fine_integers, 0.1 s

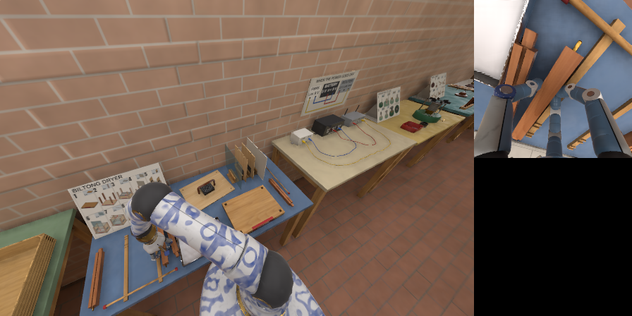R 437 317 745, 0 1 -100, -1 100 1, 16, tips 0 -26 147, 7 9 141, -7 9 141. Base. Camera 14 112 1617, 66 -35 -67, -47 -88 0
43719,31663,74470,-83,31401,123,1622,0,-2608,14671,653,907,14082,-658,890,14067,0,0,0

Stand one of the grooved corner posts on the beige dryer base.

43775,31703,76242,-83,31368,-677,122,0,-108,13371,953,-693,13782,-958,-710,13767,2,1,0
